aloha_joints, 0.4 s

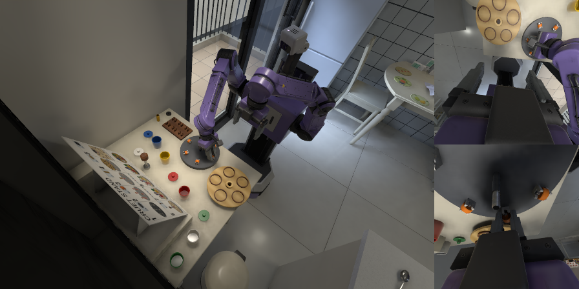R joints 147 0 24 88 26 -65 120, 522 -24 50, -2 34 -94, -100 -7 0, 19. L joints 157 -1 35 53 38 -136 80, 482 82 323, 0 0 -100, 0 -100 0, 94. Torso joints 515. Base. Camera 1000 298 885, -52 -33 -79, -67 73 14
[2.740, -0.012, 0.602, 0.925, 0.670, -2.377, 1.395, 1.00, 2.565, -0.006, 0.422, 1.539, 0.452, -1.138, 2.089, 0.20, 0.515, 0.000, 0.000, 0.000]

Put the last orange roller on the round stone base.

[2.740, -0.012, 0.602, 0.926, 0.669, -2.377, 1.395, 1.00, 2.555, -0.009, 0.419, 1.546, 0.447, -1.116, 2.076, 0.00, 0.515, 0.000, 0.000, 0.000]
